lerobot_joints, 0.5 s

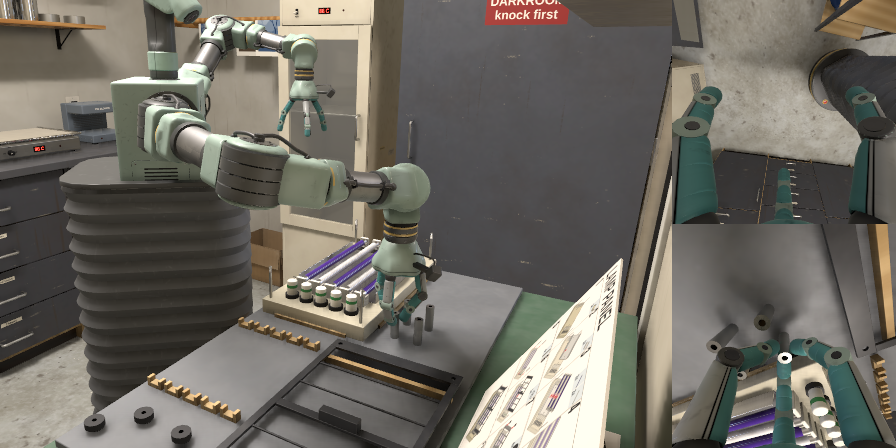R joints 83 70 -95 96 -122 94 7, 454 -450 909, 0 0 -100, -99 13 0, 15, tips 0 -14 147, 14 8 147, -14 8 147. L joints -21 126 24 112 -86 92 -85, 393 376 1141, 0 0 -100, 0 -100 0, 142, tips 0 82 147, 71 -41 147, -71 -41 147. Torso joints 399. Base. Camera 173 -1279 1359, 19 93 -30, 98 -19 2
{"right_j1.pos": 83.0, "right_j2.pos": 69.7, "right_j3.pos": -94.9, "right_j4.pos": 96.5, "right_j5.pos": -122.0, "right_j6.pos": 94.0, "right_j7.pos": 6.6, "right_grip.pos": 10, "right_thumb_x.pos": 0.0, "right_thumb_y.pos": -14.4, "right_thumb_z.pos": 147.0, "right_index_x.pos": 13.9, "right_index_y.pos": 8.1, "right_index_z.pos": 146.6, "right_middle_x.pos": -13.7, "right_middle_y.pos": 7.9, "right_middle_z.pos": 146.8, "left_j1.pos": -20.7, "left_j2.pos": 126.0, "left_j3.pos": 24.4, "left_j4.pos": 112.3, "left_j5.pos": -86.4, "left_j6.pos": 92.4, "left_j7.pos": -84.5, "left_grip.pos": 100, "left_thumb_x.pos": 0.0, "left_thumb_y.pos": 82.0, "left_thumb_z.pos": 146.6, "left_index_x.pos": 71.1, "left_index_y.pos": -41.0, "left_index_z.pos": 146.5, "left_middle_x.pos": -71.1, "left_middle_y.pos": -41.0, "left_middle_z.pos": 146.5, "t1.pos": 399.5, "forward.pos": 0.0, "left.pos": 0.0, "turn_left.pos": 0.0}

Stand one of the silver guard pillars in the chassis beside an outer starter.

{"right_j1.pos": 83.1, "right_j2.pos": 69.7, "right_j3.pos": -94.9, "right_j4.pos": 96.5, "right_j5.pos": -122.0, "right_j6.pos": 94.0, "right_j7.pos": 6.6, "right_grip.pos": 0, "right_thumb_x.pos": 0.0, "right_thumb_y.pos": -3.5, "right_thumb_z.pos": 142.1, "right_index_x.pos": 1.1, "right_index_y.pos": 0.4, "right_index_z.pos": 139.6, "right_middle_x.pos": -0.5, "right_middle_y.pos": 0.4, "right_middle_z.pos": 140.0, "left_j1.pos": -20.7, "left_j2.pos": 126.0, "left_j3.pos": 24.4, "left_j4.pos": 112.3, "left_j5.pos": -86.4, "left_j6.pos": 92.4, "left_j7.pos": -84.5, "left_grip.pos": 100, "left_thumb_x.pos": 0.0, "left_thumb_y.pos": 82.0, "left_thumb_z.pos": 146.6, "left_index_x.pos": 71.1, "left_index_y.pos": -41.1, "left_index_z.pos": 146.5, "left_middle_x.pos": -71.1, "left_middle_y.pos": -41.0, "left_middle_z.pos": 146.5, "t1.pos": 399.4, "forward.pos": 0.0, "left.pos": 0.0, "turn_left.pos": 0.0}
